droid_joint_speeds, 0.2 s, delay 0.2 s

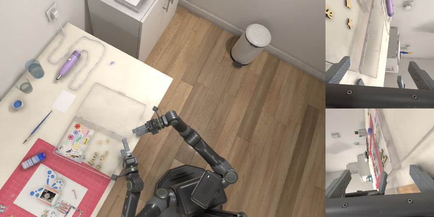R joints 108 -12 52 74 -74 70, 475 299 808, -8 97 -23, 2 -23 -97, 110. L joints 44 134 111 109 -49 -63, 417 387 832, 97 1 -25, 25 -14 96, 109. Torso joints 32. Camera 192 449 2116, 27 -24 -93, -30 -94 15

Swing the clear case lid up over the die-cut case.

[0.18, 0.00, -0.43, 0.15, 0.08, -0.30, 0.00, 0.01, -0.04, 0.01, -0.04, -0.02, 0.02, 0.00, 0.000]
